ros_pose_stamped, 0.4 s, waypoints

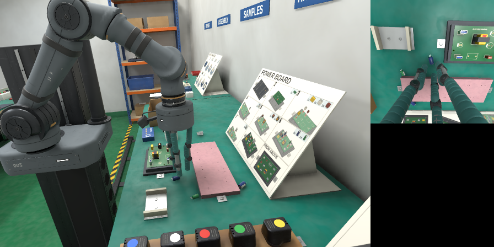R 214 459 38, 0 1 -100, -72 -69 -1, 27. Base. Camera 775 440 396, -93 7 -36, 10 99 -7
pose: {position: {x: 0.2140, y: 0.4585, z: 0.0383}, orientation: {x: -0.920, y: 0.393, z: 0.003, w: 0.004}}
gripper: {position: 0.0267}
base: {forward: 0.0000, left: 0.0000, turn_left: 0.000}

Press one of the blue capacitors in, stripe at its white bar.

pose: {position: {x: 0.2128, y: 0.4576, z: 0.0188}, orientation: {x: -0.921, y: 0.389, z: 0.003, w: 0.004}}
base: {forward: -0.0001, left: 0.0000, turn_left: 0.000}
